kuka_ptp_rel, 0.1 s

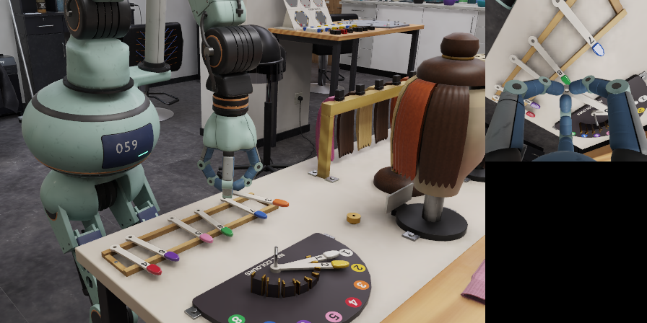R joints 8 35 106 1 33 -20, 454 -73 81, -3 0 -100, 98 18 -3, 11, tips 0 -12 132, 12 6 133, -12 6 133. Torso joints 274. Base. Camera 995 -644 448, -62 70 -36, 75 67 1

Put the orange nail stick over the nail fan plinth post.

PTP_REL {A1 0.40, A2 2.17, A3 -5.12, A4 -0.07, A5 3.10, A6 -2.65}
GRIP(0.0)
